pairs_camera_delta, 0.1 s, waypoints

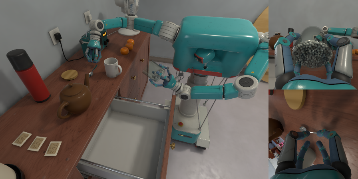R -263 -182 943, -15 98 15, 78 2 63, 29, tips 0 -21 123, 21 0 123, 0 21 123, -21 0 123. L 123 -95 844, -83 -53 -16, 55 -84 -5, 81, tips 0 47 123, 50 0 123, 0 -48 123, -46 0 123. Camera 770, -2 -74 -67

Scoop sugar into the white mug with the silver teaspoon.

R: position x=+3 y=+20 z=+16 rotation rx=+0.1 ry=+0.0 rz=+0.0 thumb thumb_x=+0 thumb_y=+1 thumb_z=+0 index index_x=-1 index_y=+0 index_z=+0 middle middle_x=+0 middle_y=+0 middle_z=+0 ring ring_x=+0 ring_y=+0 ring_z=+0 | L: position x=+0 y=+0 z=+0 grip=-15 thumb thumb_x=+0 thumb_y=-27 thumb_z=-6 index index_x=-40 index_y=+0 index_z=-10 middle middle_x=+0 middle_y=+40 middle_z=-12 ring ring_x=+39 ring_y=+0 ring_z=-13
